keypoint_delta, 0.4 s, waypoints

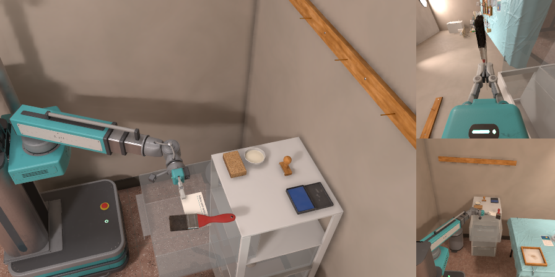R -77 1161 823, 26 15 -95, -4 99 15, 0. Camera 1455, 1 73 69, 100 -1 0

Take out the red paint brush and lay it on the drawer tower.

R653504537500507500500506501
